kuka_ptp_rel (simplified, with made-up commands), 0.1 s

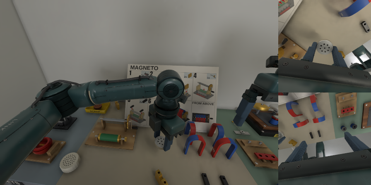R joints 132 62 -104 113 -63 104 -128, 366 -277 1030, 0 0 -100, 0 -100 0, 110. L joints 91 10 -80 99 92 -100 33, 382 -35 906, 1 -1 -100, -84 -55 0, 45. Torso joints 279. Base. Camera 120 10 1233, 87 10 -49, 12 -99 0

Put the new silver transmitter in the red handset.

R: PTP_REL {A1 0.36, A2 -0.37, A3 0.23, A4 -0.73, A5 0.45, A6 0.56, A7 -0.18}
L: PTP_REL {A1 2.09, A2 3.69, A3 -0.28, A4 2.40, A5 2.69, A6 0.29, A7 2.67}
L: GRIP(35.1)
SET_torso({t1 -5.2})
